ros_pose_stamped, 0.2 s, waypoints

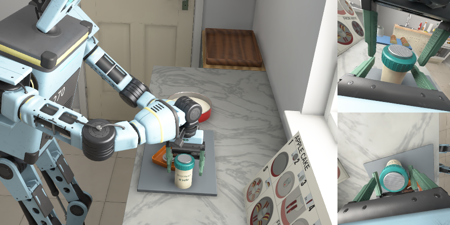R 576 -100 112, 0 -1 -100, -99 -13 0, 100. L 579 -101 75, 11 -97 -21, -99 -11 -1, 100. Camera 775 -1301 1045, -18 84 -52, 97 23 3
right_pose: {position: {x: 0.5760, y: -0.1003, z: 0.1117}, orientation: {x: 0.752, y: -0.659, z: 0.004, w: 0.003}}
right_gripper: {position: 0.0998}
left_pose: {position: {x: 0.5792, y: -0.1011, z: 0.0753}, orientation: {x: 0.577, y: -0.522, z: 0.471, w: 0.417}}
left_gripper: {position: 0.0997}

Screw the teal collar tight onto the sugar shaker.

right_pose: {position: {x: 0.5760, y: -0.1003, z: 0.1207}, orientation: {x: 0.752, y: -0.660, z: 0.004, w: 0.003}}
left_pose: {position: {x: 0.5787, y: -0.0967, z: 0.0753}, orientation: {x: 0.577, y: -0.521, z: 0.471, w: 0.417}}
